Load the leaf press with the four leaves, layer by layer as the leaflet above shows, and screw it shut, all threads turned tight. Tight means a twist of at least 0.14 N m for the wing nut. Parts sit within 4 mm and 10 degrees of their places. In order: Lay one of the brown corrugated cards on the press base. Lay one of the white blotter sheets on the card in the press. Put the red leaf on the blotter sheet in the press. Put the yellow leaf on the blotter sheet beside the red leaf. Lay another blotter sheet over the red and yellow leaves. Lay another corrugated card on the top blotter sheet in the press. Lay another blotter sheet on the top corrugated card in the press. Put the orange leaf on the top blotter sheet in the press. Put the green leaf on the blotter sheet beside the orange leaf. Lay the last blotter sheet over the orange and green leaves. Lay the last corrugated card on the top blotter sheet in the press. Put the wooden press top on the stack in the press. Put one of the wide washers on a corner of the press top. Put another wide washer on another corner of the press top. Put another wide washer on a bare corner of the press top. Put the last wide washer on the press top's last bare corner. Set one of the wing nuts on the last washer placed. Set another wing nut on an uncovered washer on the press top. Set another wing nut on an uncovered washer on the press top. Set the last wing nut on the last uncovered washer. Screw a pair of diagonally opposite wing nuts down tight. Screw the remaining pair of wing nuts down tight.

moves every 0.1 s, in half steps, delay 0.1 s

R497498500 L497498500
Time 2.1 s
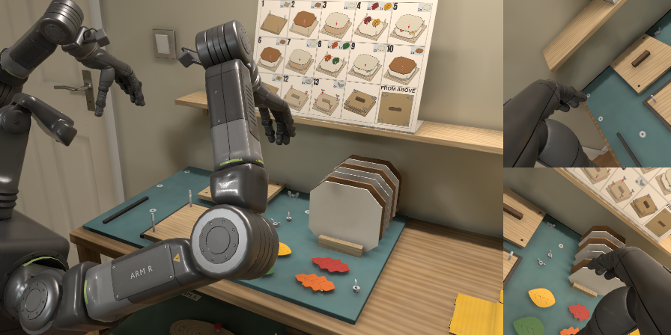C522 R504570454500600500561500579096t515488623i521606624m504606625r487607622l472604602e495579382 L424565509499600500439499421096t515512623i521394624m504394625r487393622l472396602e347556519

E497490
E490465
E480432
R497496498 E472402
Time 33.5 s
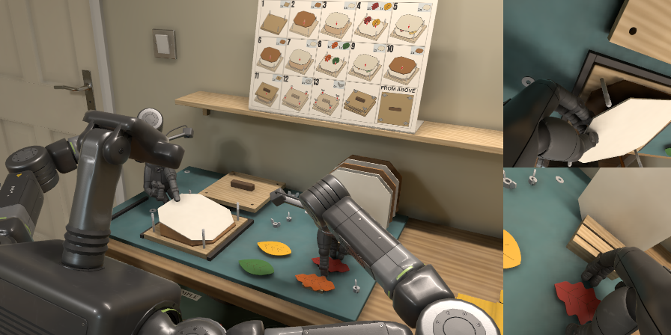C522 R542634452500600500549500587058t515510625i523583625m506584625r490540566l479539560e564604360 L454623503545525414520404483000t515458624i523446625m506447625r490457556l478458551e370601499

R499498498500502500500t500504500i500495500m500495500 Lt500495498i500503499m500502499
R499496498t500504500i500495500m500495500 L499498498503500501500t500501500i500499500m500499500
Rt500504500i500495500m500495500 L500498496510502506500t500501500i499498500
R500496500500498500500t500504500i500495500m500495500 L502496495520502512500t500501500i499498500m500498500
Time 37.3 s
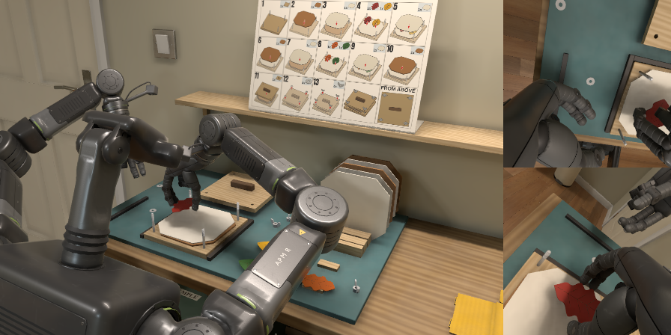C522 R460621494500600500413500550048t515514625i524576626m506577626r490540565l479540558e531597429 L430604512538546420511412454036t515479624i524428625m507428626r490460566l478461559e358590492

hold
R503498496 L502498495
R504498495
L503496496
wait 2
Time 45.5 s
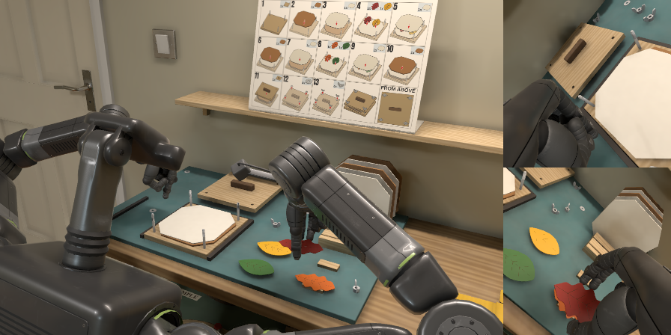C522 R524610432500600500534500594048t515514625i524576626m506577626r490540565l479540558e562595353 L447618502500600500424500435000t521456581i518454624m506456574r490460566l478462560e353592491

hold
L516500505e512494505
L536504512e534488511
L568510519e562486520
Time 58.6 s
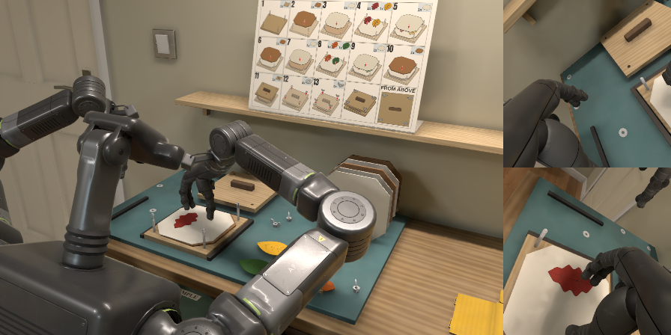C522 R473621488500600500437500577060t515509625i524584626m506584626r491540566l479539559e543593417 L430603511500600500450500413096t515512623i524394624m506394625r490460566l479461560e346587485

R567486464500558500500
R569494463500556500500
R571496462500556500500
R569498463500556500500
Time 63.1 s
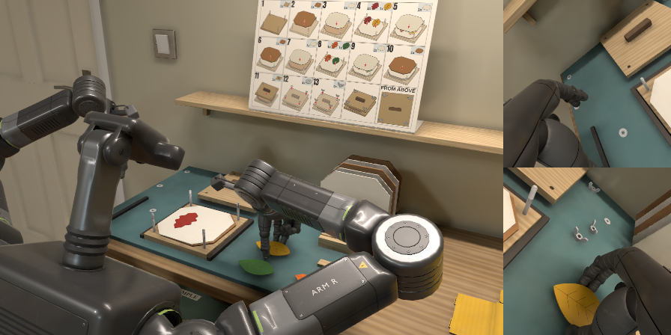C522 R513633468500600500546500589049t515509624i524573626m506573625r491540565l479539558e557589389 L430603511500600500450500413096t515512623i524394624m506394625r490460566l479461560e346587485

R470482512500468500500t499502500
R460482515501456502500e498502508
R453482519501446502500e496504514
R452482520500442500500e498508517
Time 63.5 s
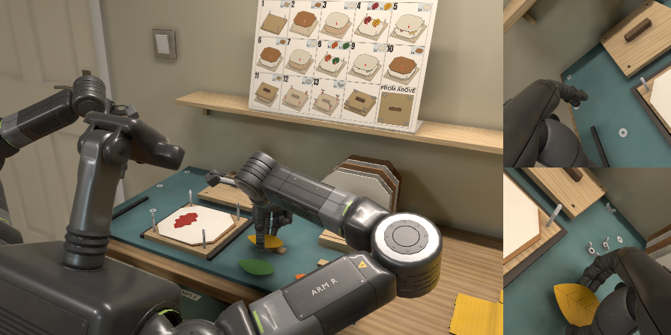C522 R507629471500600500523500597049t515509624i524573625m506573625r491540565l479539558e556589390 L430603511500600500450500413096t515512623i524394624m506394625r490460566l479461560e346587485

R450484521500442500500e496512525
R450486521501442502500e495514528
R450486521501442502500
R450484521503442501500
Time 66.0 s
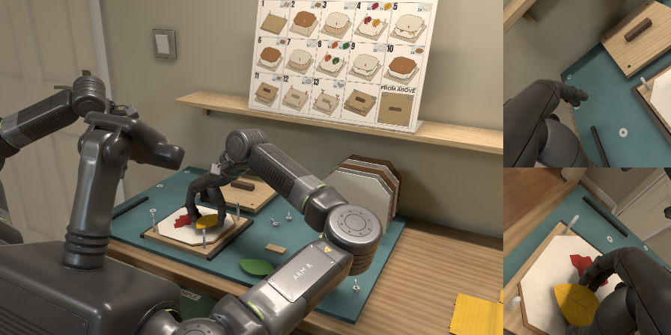C522 R474627486500600500412500547049t515509624i524573625m506573625r491540565l479539558e543601419 L430603511500600500450500413096t515512623i524394624m506394625r490460566l479461560e346587485

R501504497500498500500e498500501
hold
hold
hold
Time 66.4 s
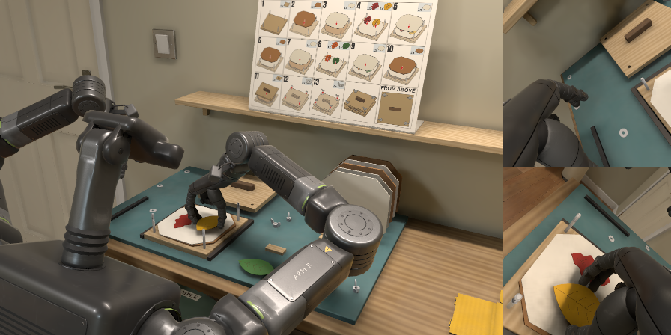C522 R474628486500600500411500546049t515509624i524573625m506573625r491540565l479539558e543601419 L430603511500600500450500413096t515512623i524394624m506394625r490460566l479461560e346587485

L503502496500506500500t500498501i500503501m500503500
L504506495500516500500t500492501i500508501m500508500
L508512493500532500500t500488501i500511501m500512500
L509518492500546500500t500487501i500512500m500512500
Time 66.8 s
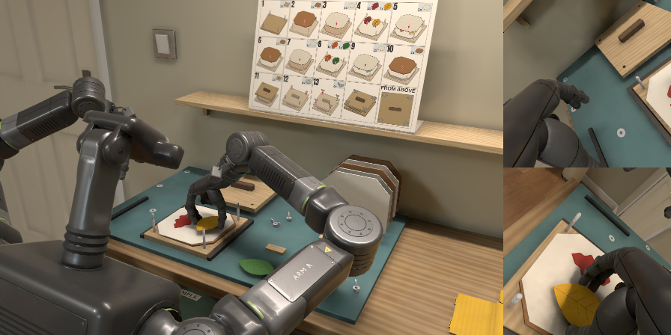C522 R474628486500600500411500546049t515509624i524573625m506573625r491540565l479539558e543601419 L431605511500600500441500420088t515506624i523403626m506402625r490460566l479461560e345589485

L511524491500554500500i500511500m500512500
L511524491502556499500i500511500m500512500
L513524490502556499500t500497498i500509500m500506500
L513524490500558500500t500492499i500504500m500505500
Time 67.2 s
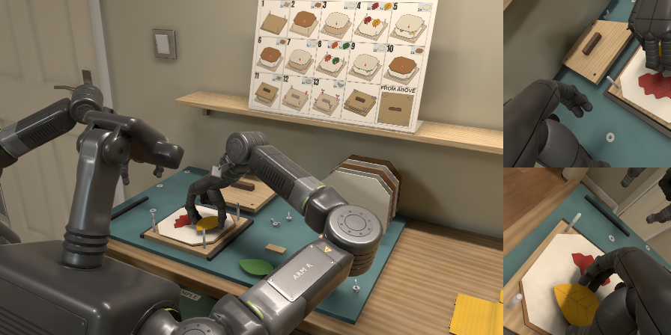C522 R474628486500600500411500546049t515509624i524573625m506573625r491540565l479539558e543601419 L433611509500600500414500449064t515496625i523417626m506416625r490460566l479461560e342596486

L513526490500558500500t500501500m500501500e505520509
L513526490500558500500t500501500i500502500m500503500r500500499l500500499e508516509
L511524491500558500500t500498500r500500499e511516512
L511524491500558500500i500501500r500501500e520516516
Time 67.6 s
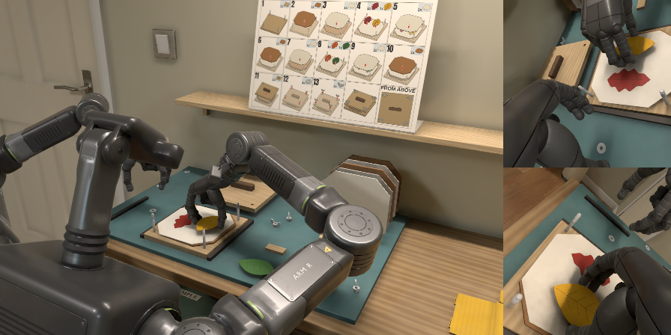C522 R474628486500600500411500546049t515509624i524573625m506573625r491540565l479539558e543601419 L436617508500600500401500489059t515493624i523420626m506419625r490460566l478461559e344599488

L513526490500558500500t500495500r500500501l501500500e524518519
L513526490500558500500t500499500i500501500m500501500e530514520
L511526491500556500500t500499500r500499499
L511522491500550500500t500499500r500500499
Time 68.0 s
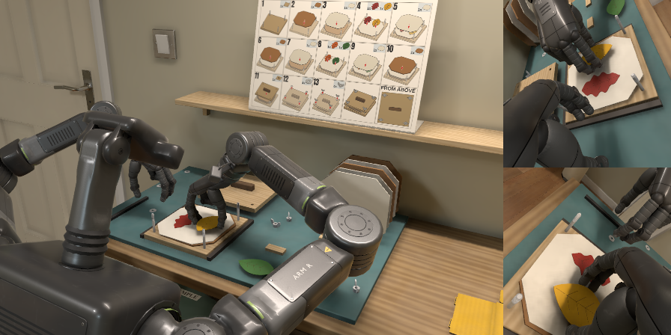C522 R474628486500600500411500546049t515509624i524573625m506573625r491540565l479539558e544601419 L438623506500600499405500530054t515489624i523420626m506420625r490460566l479461559e349602492

L509514492502538499500t500498500
L506508494502526499500t500498500i500499500m500499500
L503502496500512500500r500500501
L501500497
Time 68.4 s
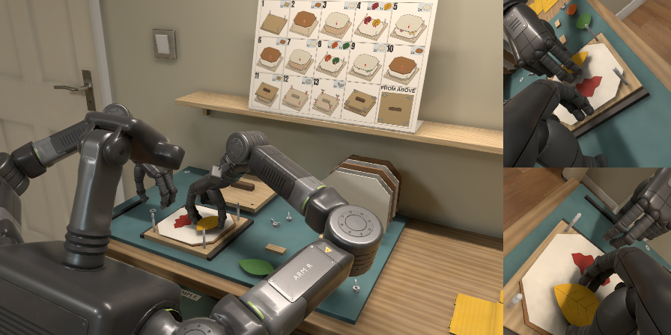C522 R474628486500600500411500546049t515509624i524573625m506573625r491540565l479539558e543601419 L440625506500600500413501549053t515488624i523420626m506420625r490460566l479461559e353604494

hold
hold
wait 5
L503502496
L503508496
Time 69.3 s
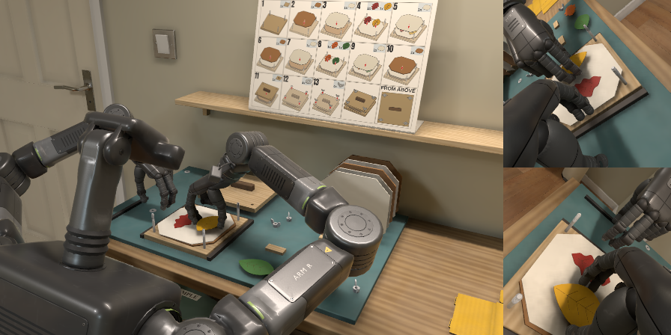C522 R474628486500600500411500546049t515509624i524573625m506573625r491540565l479539558e543601419 L440626506500600500413500549053t515487624i523420626m506419625r490460566l479461559e353604494

L503516496
L503518496
L504516495
L504512495
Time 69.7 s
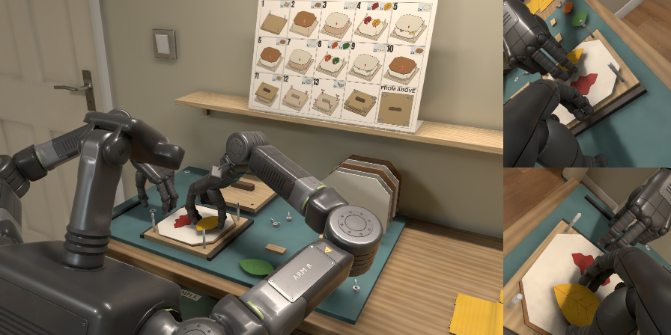C522 R474628486500600500411500546049t515509624i524573625m506573625r491540565l479539558e543601419 L440629505500600500413500549053t515487624i523420626m506419625r490460566l479461559e353606494

L504506495
L504500495
L506498494
L506498494
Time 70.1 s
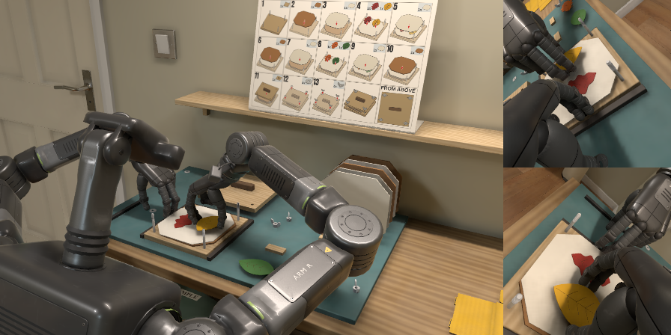C522 R474628486500600500411500546049t515509624i524573625m506573625r491540565l479539558e543601419 L441630505500600500413500549053t515487624i523420626m506419625r490460566l479461559e353606495

hold
hold
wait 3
R501498497500502500500t500501500m500499500 L501496497
Rt500501500m500499500
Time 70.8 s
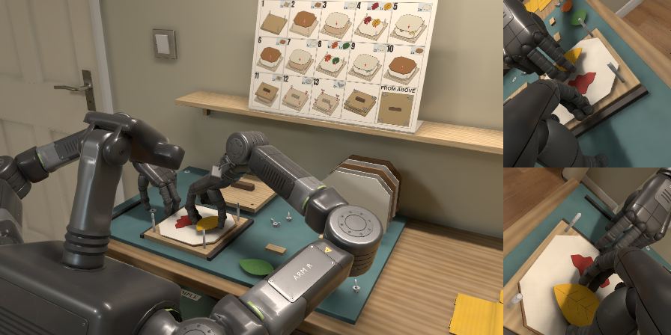C522 R474628486500600500411500547049t515509624i524573625m506573625r491540565l479539558e544601419 L442630505500600500413500549053t515487624i523420626m506420625r490460566l479461559e353606495

Rt500499500i500501500m500501500
Rt500498500i500502500m500502500
Rt500497500i500503500m500503500
Rt500497500i500504500m500504500
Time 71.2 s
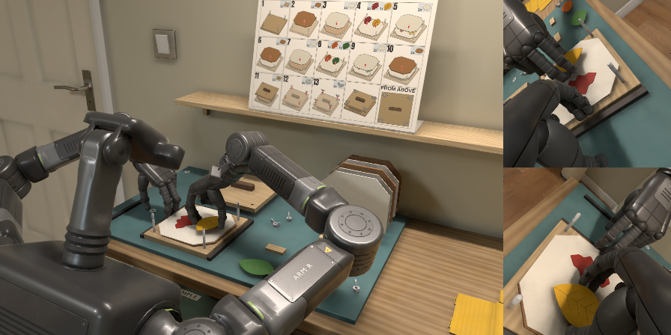C522 R474628486500600500412500547052t515507624i524574625m506575626r491540565l479539558e544601419 L442630505500600500413500549053t515487624i523420626m506419625r490460566l479461559e353606495

R503498496t500496500i500511500m500510500r500500501l500500501
R506498494t500499500
R509498492t500501500i500506500
R509500492t500504500
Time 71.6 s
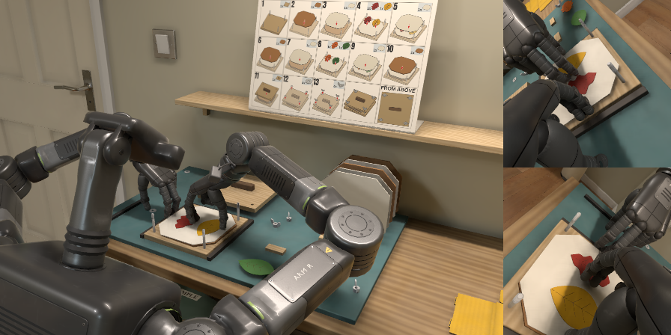C522 R475628486500600500412500547065t515504624i524585626m506585626r491540566l479539559e544601418 L442630505500600500413500549053t515487624i523420626m506419625r490460566l479461559e353606495

R506502494
R503502496500498500500
R501500497
hold
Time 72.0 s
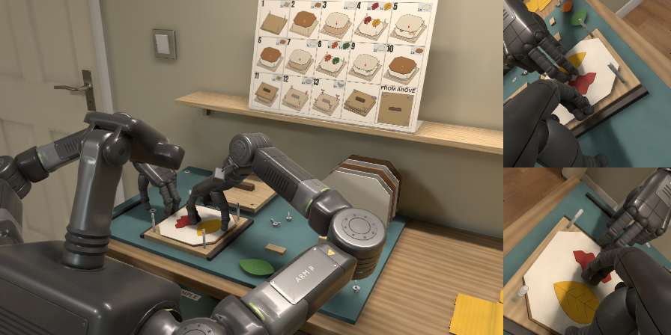C522 R476629485500600500412500547063t515508624i524585626m506585626r491540566l479539559e545602418 L442630505500600500413500549053t515487624i523420626m506419625r490460566l479461559e353606495

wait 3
R499498498 L499498498
R497498499
R496498500m500501499 L499498498
R496498500
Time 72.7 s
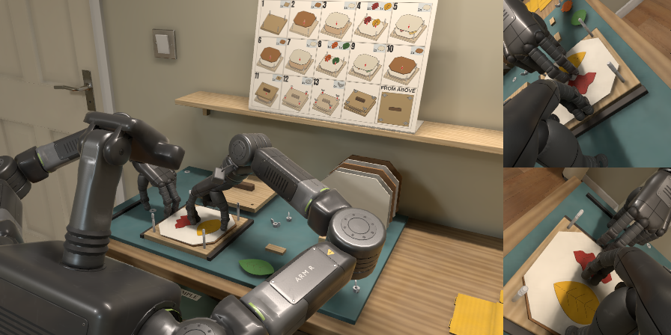C522 R475629485500600500411500546063t515508624i524585626m506585625r491540566l479539559e544602418 L441630505500600500413500549053t515487624i523420626m506419625r490460566l479461559e353606495

R497498499
Rm500500501
hold
hold
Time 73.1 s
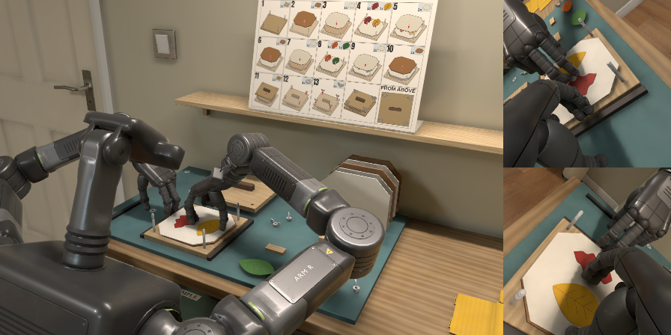C522 R475629486500600500411500546063t515508624i524585626m506586626r491540566l479539559e544602419 L441630505500600500413500549053t515487624i523420626m506419625r490460566l479461559e353606495

hold
L499494498t500497500i500503500m500503500
L499490498t500492500i500509500m500508500
R501496497 L497482499t500488500i500512500m500512500
R501494497m500499499 L497470499t500489500i500513500m500512500e507484501
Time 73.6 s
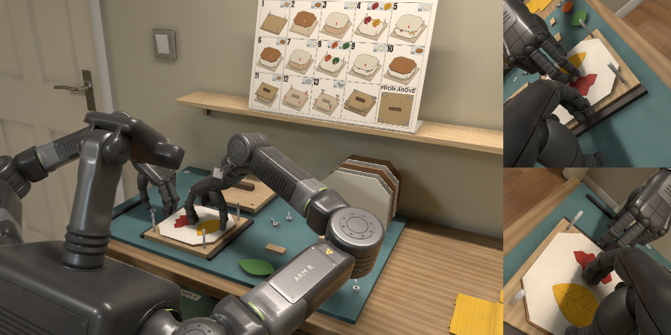C522 R475629486500600500411500546063t515508624i524585626m506586626r491540566l479539559e544602419 L441629505500600500413500549037t515480625i523428626m506427625r490460566l479461559e353606495

R503488496500502500500 L499452498t500489500i500512500m500512500e509476500
R507482492500506500500 L502436499498498501500t500490500i500506500m500505500
R519478478501516502500m500501500 L512438498492488502500t500496500i500504500m500505500
R533478461501526502500 L524450498483478503500t500497500
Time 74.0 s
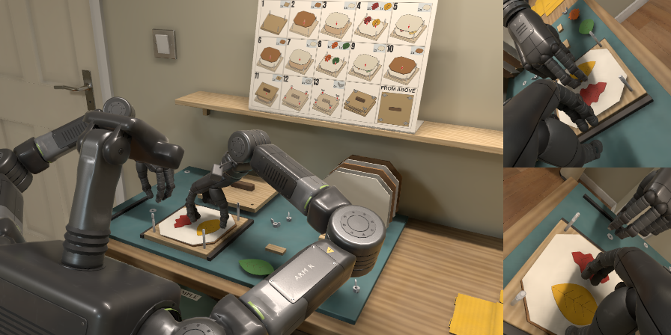C522 R476626484500600500414500551062t515508624i524585626m506585625r491540566l479539559e546600416 L441618505500600497411501546015t516468625i524439626m506438626r490460566l479461559e356601495

R550476442500540500500e548476422 L539462496474466503500t500500499i500502499r500500499
R562476431500552500500 L548474496470458503500t499498500i500500499
R569474422500558500500 L552480494467452503500
R569476422500558500500 L552484494465452504500e521490504
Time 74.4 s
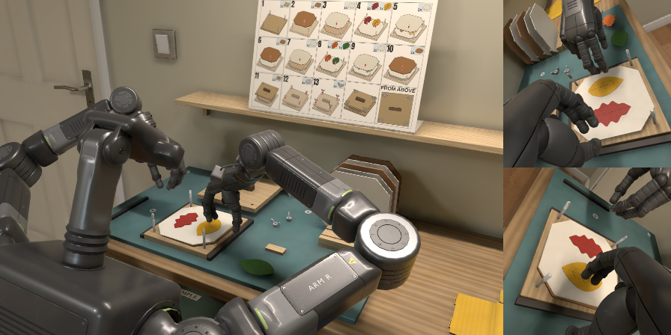C522 R489622471500600500436500577063t515508624i524585626m506586625r491540566l479539559e556595398 L451612504501597476402506518012t515467625i524440625m506440626r490460566l479461559e361598496

R567474423500556500500 L551484497465452504500e521490504
R569474422498558501500 L551484497465452503500e521490504
R569476422498558501500 L550486495465452503500e518492504
R568474425499558498500 L549484493465452503500e514488501
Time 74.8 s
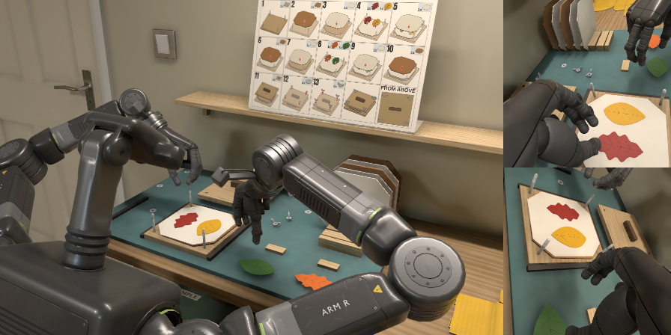C522 R503617455499600501473499596063t515508624i524585626m506586625r491540566l479539559e561593376 L462609503510588454402502483012t515467625i524440625m506440626r490460566l479461559e365596497

R567474423499556498500 L549484493465452503500e513484499
R566476426497556499500 L547486494465452503500
R564476430498554501500 L549484493465452503500
R559478434498550501500 L549486493465452503500
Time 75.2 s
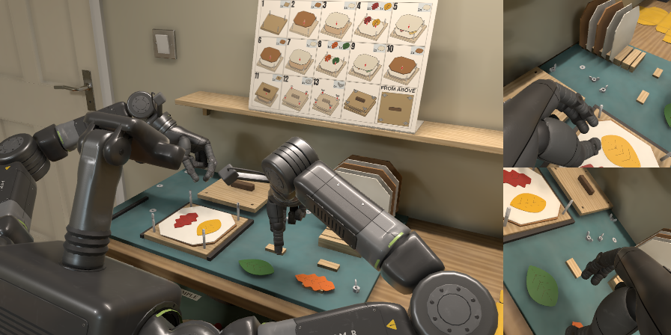C522 R517612440500600501514499599063t515508624i524585626m506586625r491540566l479539559e562594359 L473606501526575440413491451012t515467625i524440625m506440626r490460566l479461559e367592496

R545482449497538499500e498504455 L546486492465452503500
R527488466497524499500 L545486491465452503500
R512492484499512498500 L545484491465452503500e520464491
R502496495 L548484491465454503500
